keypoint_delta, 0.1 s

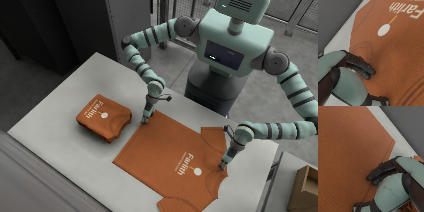R -37 1014 554, 0 100 0, -52 0 -85, 44, tips 13 12 105, 18 68 106, 4 68 105. L 326 1014 326, 0 100 0, 52 0 85, 43, tips 13 -12 104, 18 -67 106, 4 -68 105. Base. Camera 1028, 2 85 53, 100 -2 0

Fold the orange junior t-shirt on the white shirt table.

R500502500498501497503501505t500500500i500500499m500500499 L500502500501500504497500497t500501500i500500500m500500500 B500500500
